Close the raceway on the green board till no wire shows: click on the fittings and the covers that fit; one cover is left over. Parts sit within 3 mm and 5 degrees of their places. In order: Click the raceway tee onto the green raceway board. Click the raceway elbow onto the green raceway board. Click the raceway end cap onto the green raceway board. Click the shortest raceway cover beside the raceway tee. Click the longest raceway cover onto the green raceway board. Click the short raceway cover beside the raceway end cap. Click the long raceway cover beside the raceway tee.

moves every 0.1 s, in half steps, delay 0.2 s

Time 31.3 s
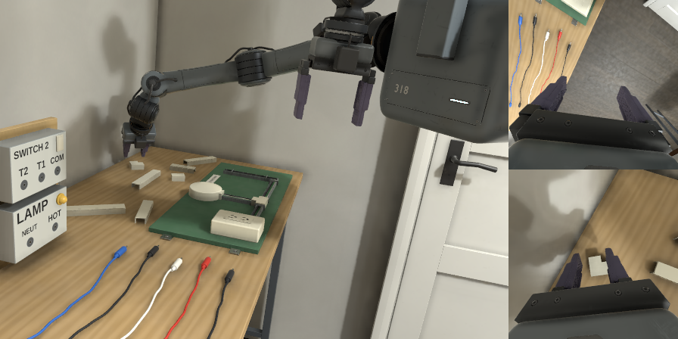C517 R417605599474579556591500542040e506523570 L539532439498600502599502510094e579445375

R497518507
R499512503
R498506501501500502480
R500504500
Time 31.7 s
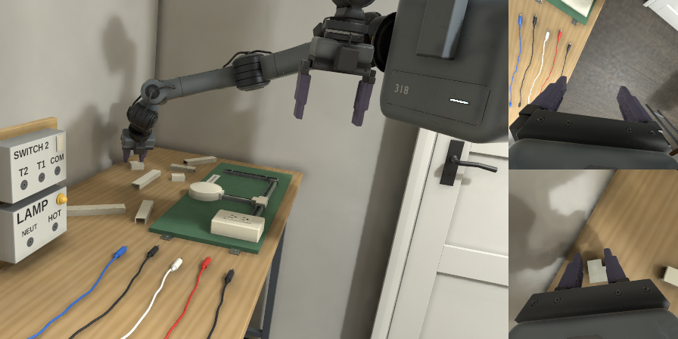C517 R416610601474579556591500542040e505526567 L539532439498600502599502510094e579445375

hold
R500502500
hold
hold
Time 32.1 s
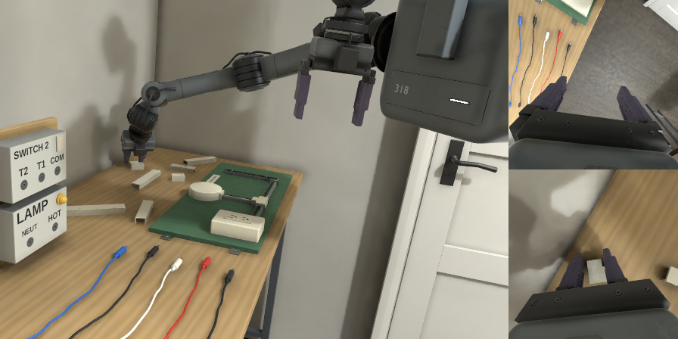C517 R416611601474578556591500542030e505526567 L539532439498600502599502510094e579445375

hold
R500500500499500498492
hold
hold
R502482499
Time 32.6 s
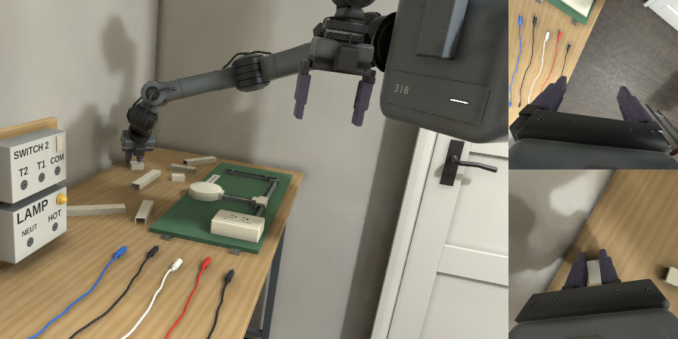C517 R416611601474579556591500542025e505526567 L539532439498600502599502510094e579445375

R506462498499496503500
R522448501499484503500
R542448499500474500500
R554458496501466497500
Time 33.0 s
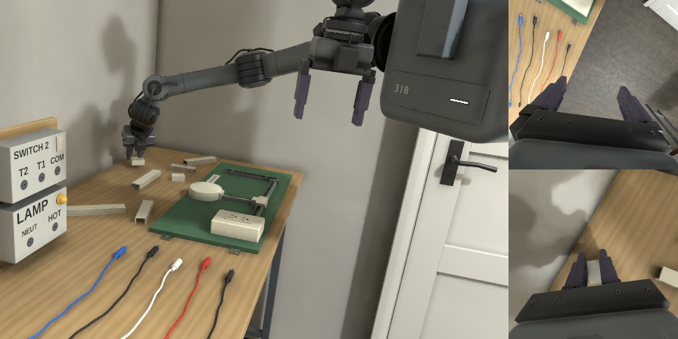C517 R417606600472579555589501545025e506524570 L539532439498600502599502510094e579445375

R557472493499464498500
R557482493499464498500
R557486493499462498500
R558488492499462498500
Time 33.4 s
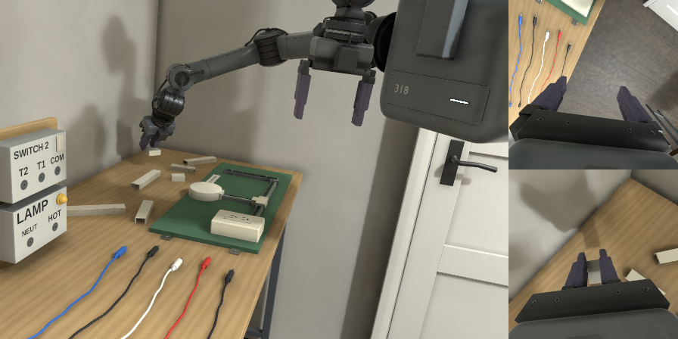C517 R429597600459578547575500566025e518508588 L539532439498600502599502510094e579445375

R560490493497464499500
R558492492498464501500e534420512
R558492492500462500500
R558492492500462500500
